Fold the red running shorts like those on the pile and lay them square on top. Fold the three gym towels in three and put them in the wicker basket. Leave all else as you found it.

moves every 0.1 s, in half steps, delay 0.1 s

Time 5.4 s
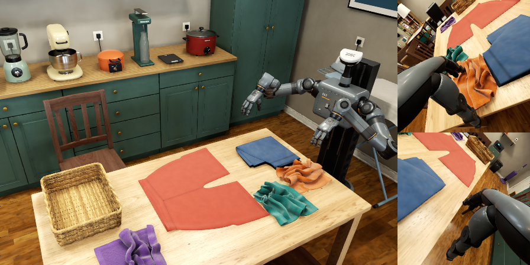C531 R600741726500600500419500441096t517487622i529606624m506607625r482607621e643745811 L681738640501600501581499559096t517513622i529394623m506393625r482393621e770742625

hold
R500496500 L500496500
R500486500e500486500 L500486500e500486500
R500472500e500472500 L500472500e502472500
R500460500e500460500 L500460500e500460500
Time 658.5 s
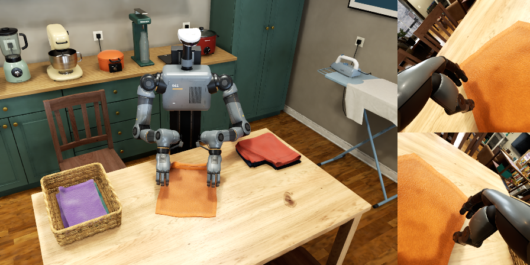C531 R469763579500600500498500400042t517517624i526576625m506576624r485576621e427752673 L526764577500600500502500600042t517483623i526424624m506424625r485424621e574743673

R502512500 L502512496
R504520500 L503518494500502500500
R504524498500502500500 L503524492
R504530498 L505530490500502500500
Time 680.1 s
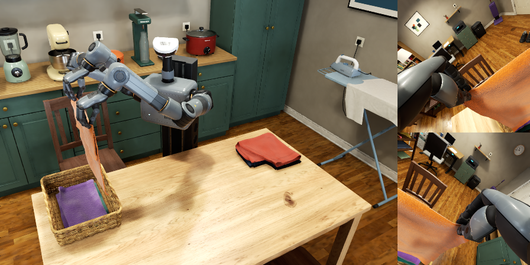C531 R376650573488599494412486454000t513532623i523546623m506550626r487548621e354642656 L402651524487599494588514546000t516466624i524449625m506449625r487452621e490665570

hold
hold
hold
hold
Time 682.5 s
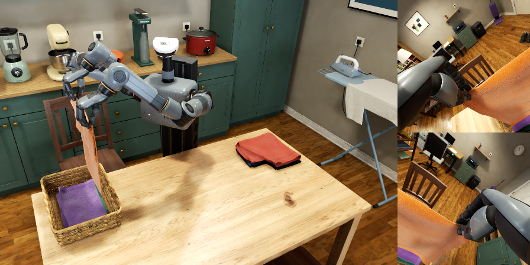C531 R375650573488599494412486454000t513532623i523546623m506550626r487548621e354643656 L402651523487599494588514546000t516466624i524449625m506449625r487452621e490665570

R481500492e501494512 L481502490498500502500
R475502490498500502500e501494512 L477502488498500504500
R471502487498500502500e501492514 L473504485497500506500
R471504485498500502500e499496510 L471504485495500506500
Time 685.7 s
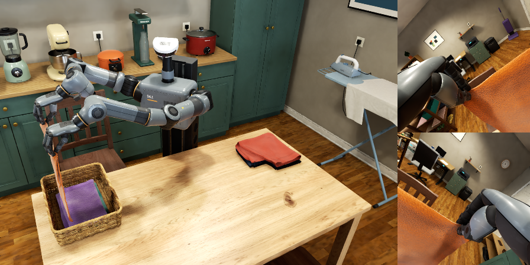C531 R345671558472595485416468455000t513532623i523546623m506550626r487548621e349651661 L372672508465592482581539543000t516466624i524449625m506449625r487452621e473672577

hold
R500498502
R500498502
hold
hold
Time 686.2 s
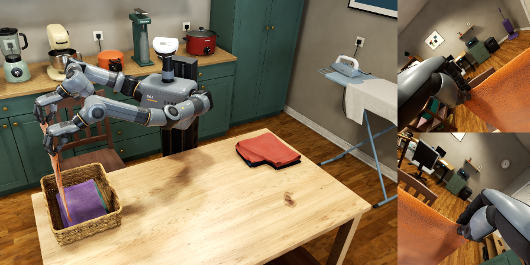C531 R345671558472595485416468455000t513532623i523546623m506550626r487548621e349651661 L372672508465592482581539543000t516466624i524449625m506449625r487452621e474672576

hold
hold
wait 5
R494504497 L494504497
R488508495498500502500 L489508493
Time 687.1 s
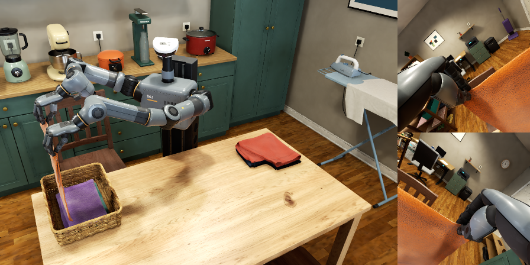C531 R345671558472595485416468455000t513532623i523546623m506550626r487548621e349651661 L372672508465592482581539543000t516466624i524449625m506449625r487452621e474672576

R481514492 L483516490498500502500
R479520490498500504500 L479520490
R483528492 L483528490498500504500
R488534495500500504500 L489532493
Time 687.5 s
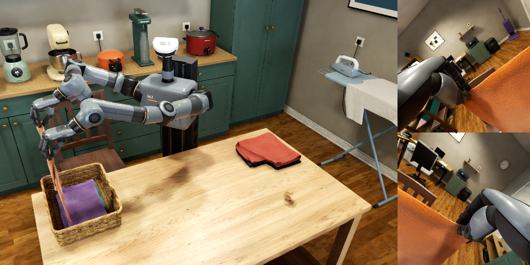C531 R341674556470594484417466456000t513532623i523546623m506550626r487548621e348652661 L368676506464591481581540543000t516466624i524449625m506449625r487452621e469670580

R498536498500500502500 L500538496500500500500
R510536503500500496500 L508534503502500496500
R521524510503500492500 L519524510505500494500
R531508517505500490500 L531508517505500490500
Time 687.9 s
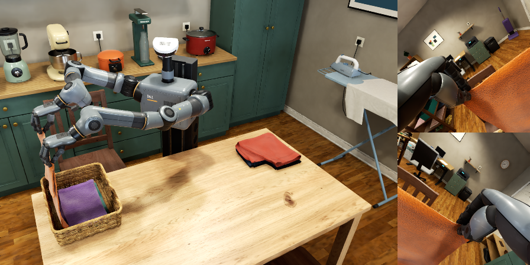C531 R341682556471594485417467456000t513532623i523546623m506550626r487548621e347655661 L368684506465592482581539543000t516466624i524449625m506449625r487452621e470675579

R538500522507500491500 L540502520505500490500
R544500524507500489500 L544500522505500490500
R542506522505500488500 L544506522505500488500
R538510520505500490500 L540510520505500488500e538516481
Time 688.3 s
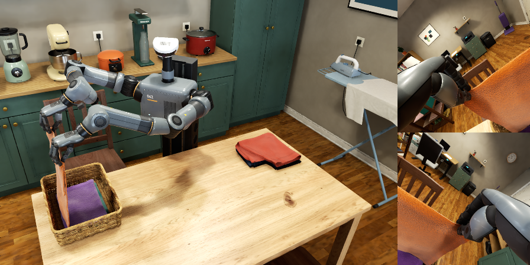C531 R350683560478597489415475454000t513532623i523546623m506550626r487548621e347654662 L376685510472595485584532545000t516466624i524449625m506449625r487452621e478682573

R534516519505500490500e502492504 L534516519507500491500e534514483
R533520517505500490500 L533520517507500491500
R531524517505500490500 L533524517505500490500
R531526515505500492500 L531526515505500492500
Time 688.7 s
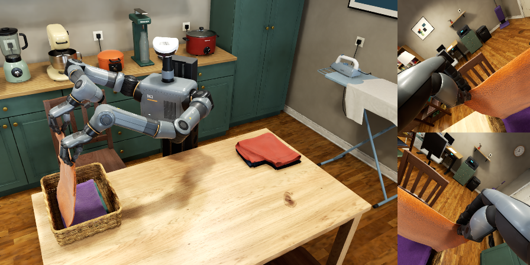C531 R357687564484598492413482454000t513532623i523546623m506550626r487548621e347653663 L384689514479597488585524546000t516466624i524449625m506449625r487452621e485686570

R529526515505500492500 L529528515505502492500
R527528515505500492500 L527528515505502492500
R525530514505500492500 L525530514505500492500
R525532514503500492500 L525532512505500492500
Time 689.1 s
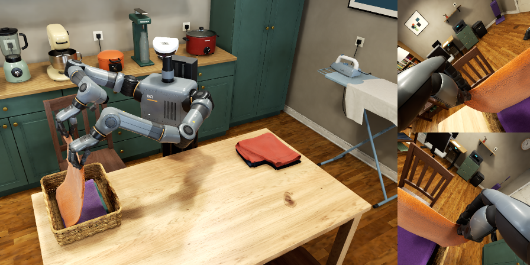C531 R363693568490599495412489453000t513532623i523546623m506550626r487548621e347654663 L390695518484598491587518546000t516466624i524449625m506449625r487452621e491691568

R525534512503500494500 L525534512505500492500
R525536512505500494500 L523534512503500492500
R525536512505500492500 L523536512503500492500
R523536512503500492500 L523536512505500492500
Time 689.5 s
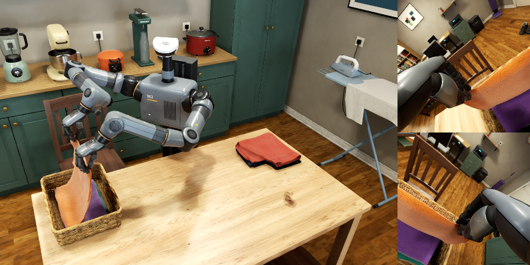C531 R369701570494600497412494453000t513532623i523546623m506550626r487548621e346655663 L395702520489599494588513547000t516466624i524449625m506449625r487452621e495696567

R521534512503500494500 L523536512505500492500
R523534512505500494500e500500498 L523536512505500492500
R523536512505500492500 L523534512505500490500
R523534512505500492500 L523534512505500490500
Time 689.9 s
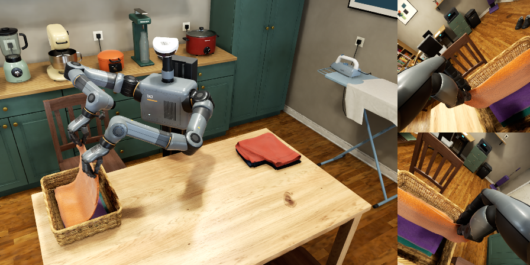C531 R374708573499600500412499453000t513532624i523546623m506550626r487548621e346656662 L401710523495600497588506547000t516466624i524449625m506449625r487452621e499700567

R523534512505500492500 L523534512505500492500
R523534512505500492500 L523534512505500490500
R523536512503500490500 L523534512505500490500
R523536512503500490500 L521536512505500490500
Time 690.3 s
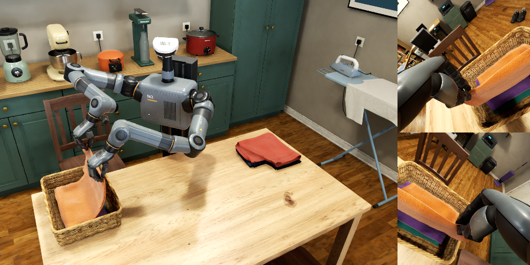C531 R379716576505600503412506453000t513532624i523546623m506550626r487548621e346658661 L406718526501600501588499547000t516466624i524449625m506449625r487452621e503704568

R523534512505500492500 L521536512505500490500
R523534512505500492500 L521534510505500490500
R519530510505500492500 L519528510505500492500
R515526509503500494500 L517524508505500494500
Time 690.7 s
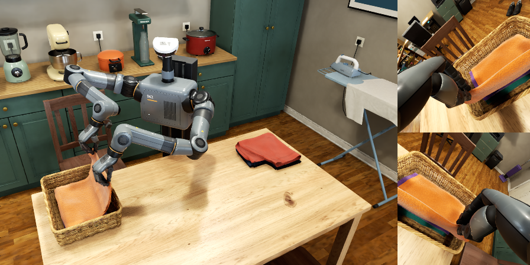C531 R384723578511599506412513454000t513532624i523546623m506550626r487548621e345660660 L410725528508600504588491547000t516466624i524450625m506449625r487452621e506707568

R511518507502500496500 L512518505503500494500
R508514505 L508514505
R504508502500500498500
hold
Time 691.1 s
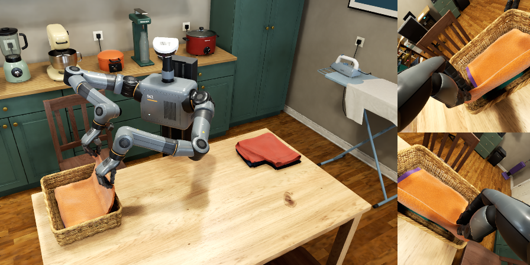C531 R386727580513599508413515454000t513532624i523546623m506550626r487548621e345662659 L413729530511599506587488547000t516466624i524450625m506449625r487452621e507709569

R500498500
hold
hold
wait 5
R506506505502500498500 L506506505502502498500
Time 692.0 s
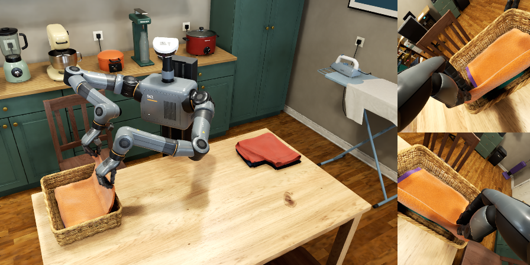C531 R386727580514599507413516454000t513532624i523546623m506550626r487548621e345662659 L413729530511599506587488547000t516466624i524450625m506449625r487452621e507709569

R509512507502500496500 L511512507502502496500e510500499
R513516509503500494500 L513518509503500494500e510500499
R509520509503500494500 L509520507503498494500
R496522502500500500500 L498520500500500498500
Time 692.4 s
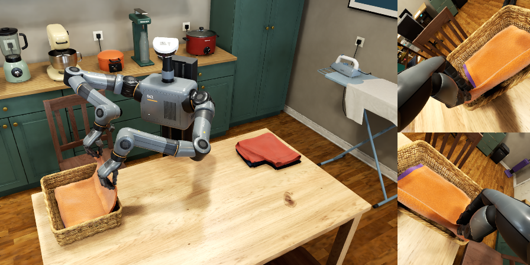C531 R388730581517598509413519454000t513532624i523546623m506550626r487548621e345662659 L415732531514599507587485546000t516466624i524450625m506449625r487452621e509709569

R483520492497500508500 L483520492498500504500
R469516485495500512500e500502496 L469516485497500508500
R462512480493500511500 L462512478495500510500
R460508480493500511500 L462508478493500511500
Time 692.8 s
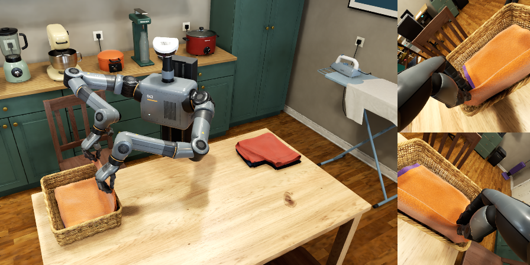C531 R384734579512599507412513454000t513532624i523546623m506550626r487548621e345664658 L410736529510599506588488547000t516466624i524450625m506449625r487452621e507710570

R461508482495500514500 L462508480493500511500
R463508483495500514500 L464506481493500511500
R464508481493500511500 L464508481495500510500
R464508481493500509500 L466510481495500510500
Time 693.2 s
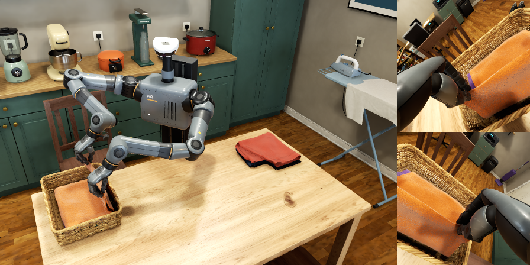C531 R375736575503600502412503453000t513532623i523546623m506550626r487548621e344665658 L402737524502600501588497547000t516466624i524449625m506449625r487452621e502711570

R463510483495500510500 L463510483495500510500
R465514483495500508500 L466512481495500508500
R465516483495500508500 L466516481495500508500
R465518483495500508500 L467520483495500508500
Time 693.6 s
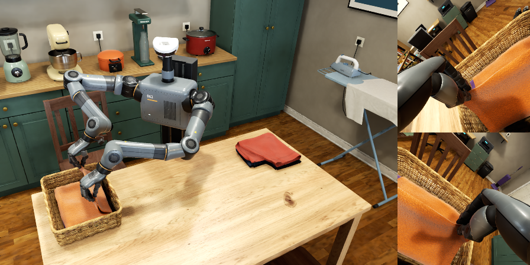C531 R368738570497600498412496453000t513532623i523546623m506550626r487548621e344667658 L394740520497600499588504547000t516466624i524449625m506449625r487452621e496710572

R467520483495500508500 L467520483495500508500
R469522485495500508500 L469522483495500508500
R471524485497500508500 L471524485495500508500
R471528487497500508500e501506492 L473528485495500508500
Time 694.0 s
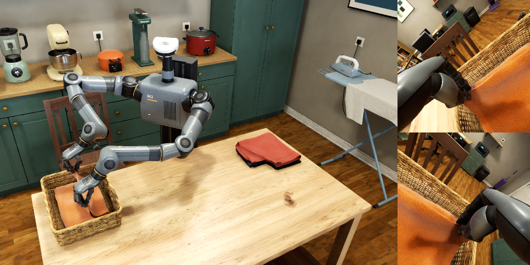C531 R360743566491600495412490453000t513532623i523546623m506550626r487548621e344670657 L387745516491600496588510547000t516466624i524449625m506449625r487452621e490710574

R473532487495500508500 L473530485495500508500
R475532488495500508500 L477532486495500508500
R477534490495500508500 L477534488495500508500
R481534490495500510500 L479536490495500508500
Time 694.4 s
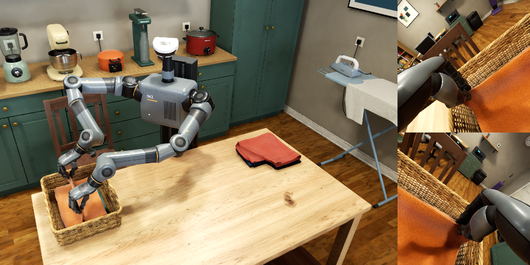C531 R354750563486599493413484454000t513532623i523546623m506551626r487548621e344673655 L381752513486599493587516546000t516466624i524449625m506449625r487452621e484710576

R483538492495500510500 L483536490495500510500
R485540493495498510500 L485540491495500512500
R487540493495498510500 L487540493493500509500
R489534493493500509500 L489534493493500509500
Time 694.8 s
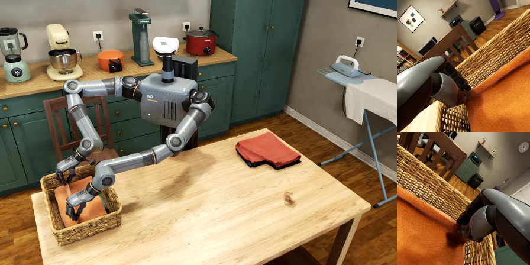C531 R351758561479597490414477454000t513532623i523546623m506551627r487548621e344678652 L377760511479597490586523546000t516466624i524449625m506449625r487452621e480712579

R490528495495500508500 L490528495495500508500
R492520497497500508500 L494522495497500508500
R496514500497500506500 L496514498497500506500
R498508500 L500508498
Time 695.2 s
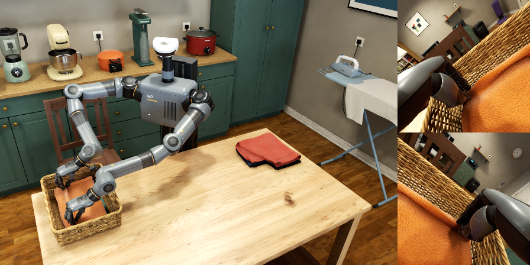C531 R348764560474596487416470455000t513532623i523546623m506551627r487548621e345682650 L375765510473595486584530545000t516466624i524449625m506449625r487452621e477713582

Re502498498 L500504500
hold
hold
hold
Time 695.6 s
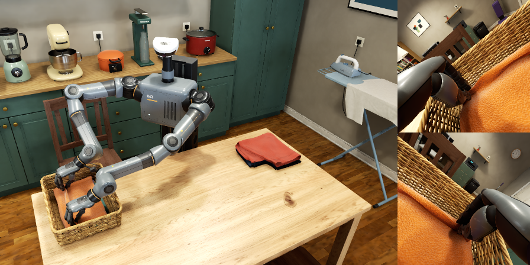C531 R348764560473595486416470455000t513532623i523546623m506551627r487548621e345683649 L375766510473595486584530545000t516466624i524449625m506449625r487452621e476713583

hold
R498500500498500502500t507535485i499483491m500487492 L500500500498500502500t505465484
R498500500498500504500t506524491i499494496m500496495r499507501 L498500498t503476491i499511495m500502497r499493501
R498500500t504502499i501513502m500512499r499516501 L498500498500500502500t501499498i501491500m500487500r499484501
R496500500500500502500t503486501i502525502m500519500r498528502 L496498500500500504500t501515500i502480501m500480501r498472502
R496498500498500502500t503482501i502523501m500521499r498519500 L496498500498500504500t501520500i502477499m500478499r498481500
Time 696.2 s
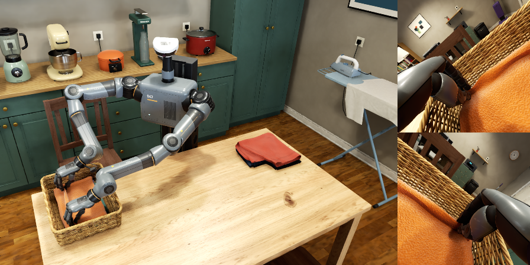C531 R348764560472595485416468456002t514534623i524550624m506555625r487554622e345683649 L374766510472595485584532545002t516464623i524447625m506444625r487445622e476713583

R498496498498500504500i502518499m500515499r499508498 Lm500486499r499492498
R498496498t500494500m500507499r500504498 L498498500498500502500m500494499r500496498
R498498498500500502500i500504500 L496498498t499505500i500498500
R498496498 L496496498500500502500
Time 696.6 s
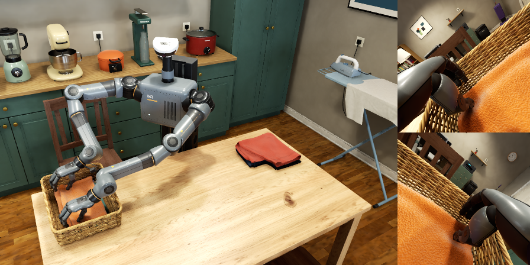C531 R347764560470594484417466456041t517518624i526575624m506576625r485573621e345683649 L374765509470594484583534544041t517482623i526424624m506424624r485427621e476714583

R498496498498500502500 L496494500500500502500
R496494500 L498494498
R496494500500500502500 L498494498498500502500
R498492498500500502500 L498492498
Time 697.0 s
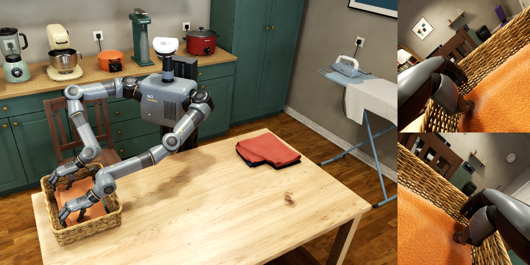C531 R346763559469594484417465456042t517518624i526576625m506576625r485576621e345683649 L373765509469594484583535544044t516484623i526424625m506424624r485424621e475713583

R498492498498500502500 L498492498500500502500t500499500
R498490498498500502500 L496490498500500502500t500498500
R496490498500500502500 L496492500498500502500
L498494500
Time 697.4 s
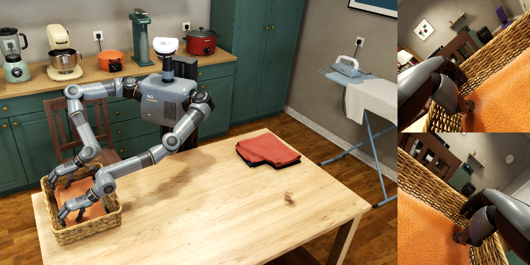C531 R346761559468593483418463457042t517518624i526576625m506576625r485576621e345683649 L372763508468593483582536544043t517484623i526424625m506424624r485424621e475712583

hold
hold
hold
R502492502t500495500i500504500m500505500r500505500 L502492502502500500500t500506500i501494500m500494500r499494500
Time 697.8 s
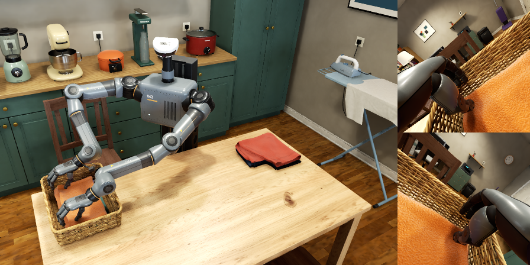C531 R345761558467593483418463456042t517518624i526576625m506576625r485576621e345682649 L372762508467593482582537544042t517483623i526424625m506424624r485424621e475712583

R504482502500500496500t500490500i501510500m500510500r499510500 L504482502502500496500t500510500i501490500m500490500r499489500
R506470503503500494500r499510500e495476512 L506472503503500494500r499491500
R510464505505500492500e495470514 L508462505505500492500
R513456507505500490500m500502500r500502500e497470516 L513454507505500490500
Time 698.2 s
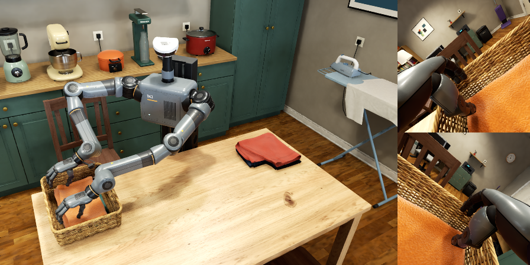C531 R346756559470594484417466456060t517509624i527585625m506585625r484585621e345680651 L373758509470594484583534544060t516492623i527415625m506415624r484415621e477712582

R517450510507500489500e496470518 L517450510505500488500
R519448510507500489500e496468520 L521450510507500489500
R521448510507500489500 L521448512507500489500
R523452512507500489500 L523452514507500489500
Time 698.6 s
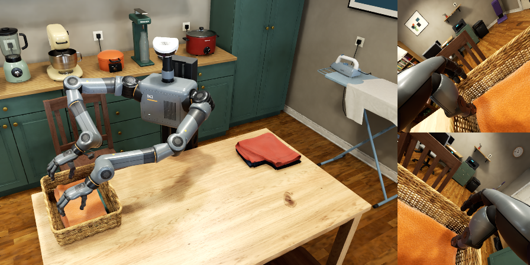C531 R350746561478597488415475454062t516508624i527586625m506586625r484586621e344673654 L377748511478597488585525546062t516493623i527414625m506414624r484414621e481710578

R525452512505500488500 L525452512505500488500
R529454515505500488500 L529454515507500489500e522482482
R531454517507500489500 L531454517507500489500e526480482
R533456517507500489500 L533456517505500490500
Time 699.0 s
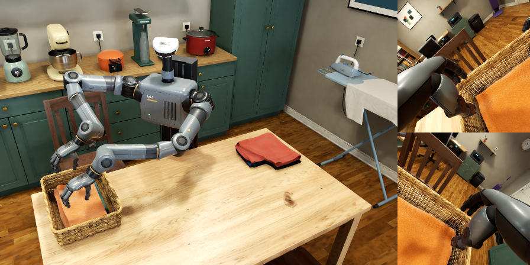C531 R356736564486599493413484453062t516508624i527586625m506586625r484586621e344668658 L383738514486599493587516547062t516493623i527414625m506414624r484414621e486708574

R535458517505502488500 L535458517505500490500
R537458517505500488500 L536460519507500489500
R538460520507500489500 L536460521507500489500
R535466517505500490500 L534466519507500489500
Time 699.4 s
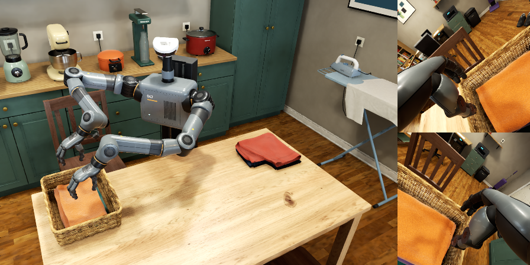C531 R364727568494600497412493453062t516508624i527586625m506586625r484586621e344664660 L391729518494600497588507547062t516493623i527414625m506414624r484414621e492705571

R531474515505500492500 L531474515505500490500
R523482512505500494500 L523482512
R517486508502500496500 L515488509502500496500
R510494505 L510494505
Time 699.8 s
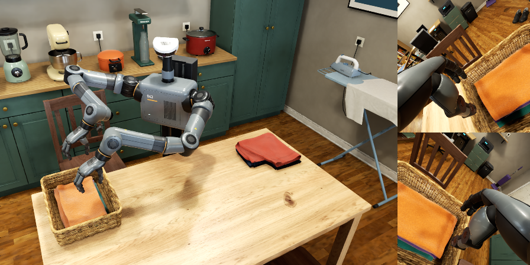C531 R370722572499600500412499453062t516508624i527586625m506586625r484586621e345661661 L397724521499600499588501547062t516493623i527414625m506414624r484414621e495703569

hold
R500500500 L500500500
hold
hold
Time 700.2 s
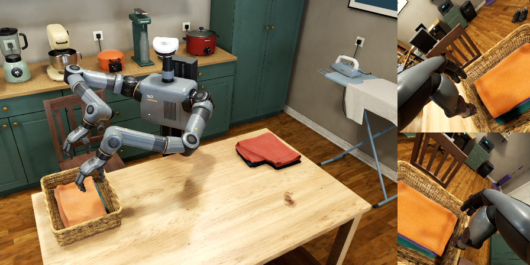C531 R371721572500600500412500453062t516508624i527586625m506586625r484586621e345661662 L397723522500600500588500547062t516493623i527414625m506414624r484414621e496703569

hold
R506498501500500498500t500494500i501506500m500506500r499506500 L508498501t500504500i500495500m500495500r500495500
R512496501502498498500t500488500i501512500m500512500r499512500 L516496503500498500500t500510500i501490500m500490500r499490500
R518492502502496498500t500484499i501512500m500516500r499514500 L528494505500496498500t501514500i501485500m500485500r499485500
R526490502500494500500t501485498i501514499m500515500r499512500 L536490503502494498500t501516498i501486499m500484500r499487500
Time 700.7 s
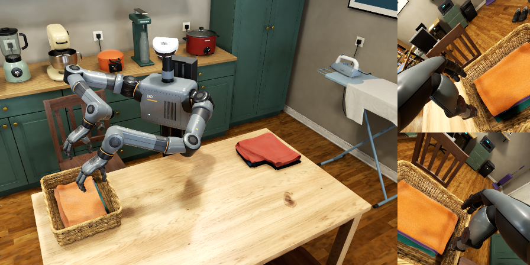C531 R372721572501600501412501452079t516499624i528595625m506595625r483595621e345661661 L399723522500600500588500548076t516499623i528407625m506407624r483407621e497704569

R532488503500494498500e507486493 L544488506502494500500i501491499
R536488503502494498500r499506500e507486489 L552488507500494500500t500506499i500495499r499494500
R538486504502492498500 L555486509500492498500
R540486504502492498500i500501500 L555486509502492498500
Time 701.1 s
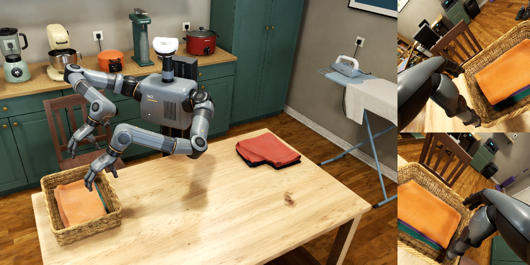C531 R379718573501600502415502448096t517487622i529605623m506607625r482606621e346659660 L409720524501600500585499552096t517513622i529394624m506394624r482394621e505706568

R540488504502492498500 L553488509502492498500
R538488504500492498500 L554488507502492498500
R538486502500492496500 L556488507502492498500
R540486504502492496500 L556486507502492498500
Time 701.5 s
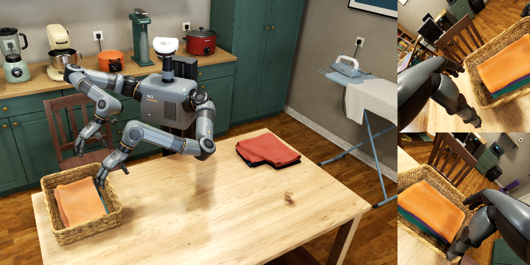C531 R387716574503600502418504443096t517487622i529606623m506607625r482607621e347658657 L421717525501600502582498557096t517513622i529394623m506393624r482393621e514708568

R540486504502492498500 L555486509500494498500e544498502
R538486504502492498500 L555488509500494498500
R538488504502492498500 L553488509502492498500
R538488504500492498500 L554486507502492498500
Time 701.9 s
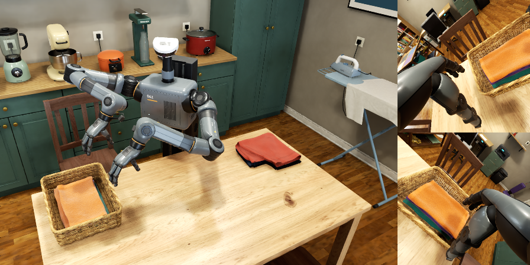C531 R395713574504600504421506439096t517487622i529606623m506607625r482607621e348656654 L432715527502600502579497561096t517513622i529394623m506393624r482393621e524709569

R538486504500492496500 L554486507502492498500
R538486504502492496500 L554488507502492498500
R534488501502494498500e511486485 L548488506502494498500
R528490501502496498500 L540490506500496498500
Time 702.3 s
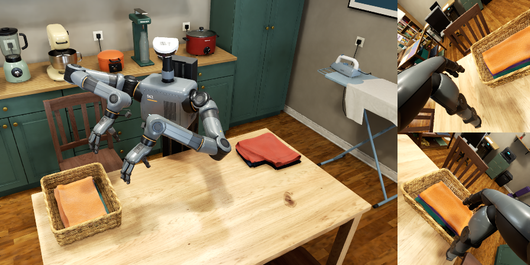C531 R404710575506600506425508434096t517487622i529606623m506607625r482607621e350655650 L445712529503600503575496566096t517513622i529394623m506393624r482393621e533709571

R520494502500496498500 L530494505500496498500
R514494501 L520496504
R506498503500498500500
R502500500 L502500500
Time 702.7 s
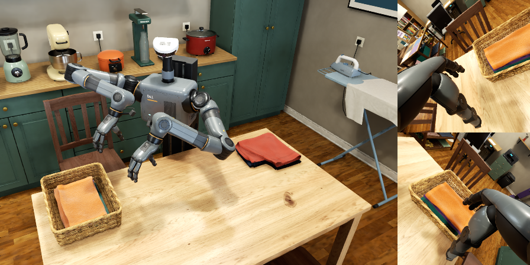C531 R408709575506600506427509432096t517487622i529606623m506607625r482607621e352653648 L450710530504600503573495568096t517513622i529394623m506393624r482393621e537709572

hold
hold
hold
hold
